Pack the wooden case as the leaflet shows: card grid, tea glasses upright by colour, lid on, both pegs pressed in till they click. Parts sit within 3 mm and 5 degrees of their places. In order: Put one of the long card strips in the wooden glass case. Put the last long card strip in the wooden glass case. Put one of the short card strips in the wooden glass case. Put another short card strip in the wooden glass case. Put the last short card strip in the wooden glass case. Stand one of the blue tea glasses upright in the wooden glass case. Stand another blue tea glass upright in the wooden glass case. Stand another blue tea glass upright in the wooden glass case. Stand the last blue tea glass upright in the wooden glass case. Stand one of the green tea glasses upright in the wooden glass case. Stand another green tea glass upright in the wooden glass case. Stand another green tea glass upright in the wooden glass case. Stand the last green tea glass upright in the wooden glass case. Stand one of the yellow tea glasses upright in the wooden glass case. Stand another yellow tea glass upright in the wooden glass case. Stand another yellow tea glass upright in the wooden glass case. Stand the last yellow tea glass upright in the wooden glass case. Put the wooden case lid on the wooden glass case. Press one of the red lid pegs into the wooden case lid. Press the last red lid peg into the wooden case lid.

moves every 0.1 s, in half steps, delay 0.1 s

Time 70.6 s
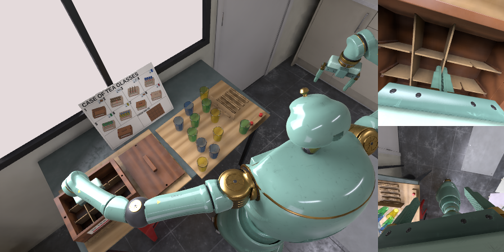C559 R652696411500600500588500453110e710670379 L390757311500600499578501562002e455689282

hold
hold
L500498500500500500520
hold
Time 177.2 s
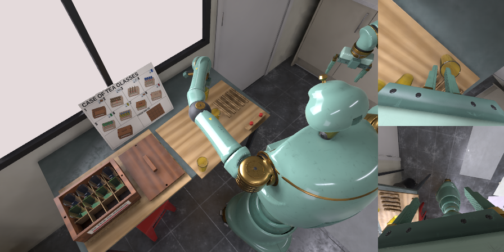C559 R668696422500600500588500453110e727671391 L515749452502600505537494593018e508688376

L500530500
L500514500
hold
hold
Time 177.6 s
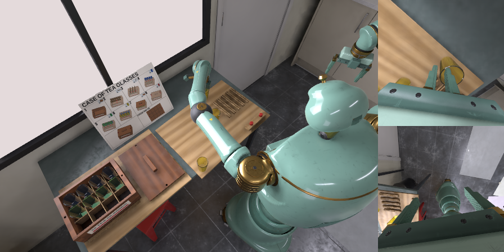C559 R668696422500600500588500453110e727671391 L515755452502600505537494593018e509691377

L500500498
hold
L500498498500500500482
hold
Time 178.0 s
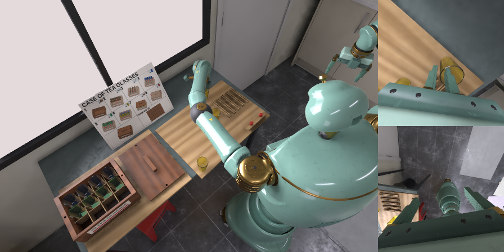C559 R668696422500600500588500453110e727671391 L515755452502600505537494593018e509691377

hold
hold
L500496500
L500480500
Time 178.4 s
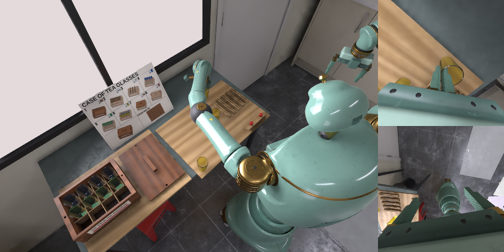C559 R668696422500600500588500453110e727671391 L515754452502600505537494593005e509691377

L500456498
L500430498
L500408496
L493398487
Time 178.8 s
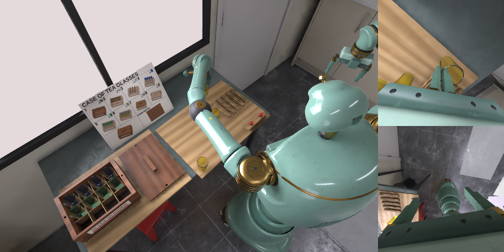C559 R668696422500600500588500453110e727671391 L515743452502600506537494593005e508687376

L483402474e474442479
L465422450498502500500
L449446428
L441470415500504500500
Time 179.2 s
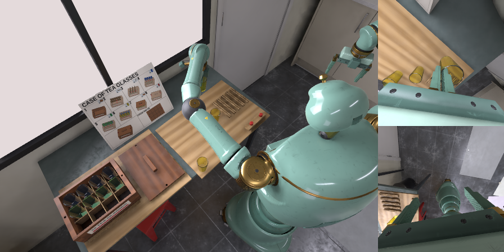C559 R668697422500600500588500453110e727671391 L510725444501600505538495593005e501676371

L437486409500508500500
L435496409498510498500
L435498409496510498500
L435500409498512500500
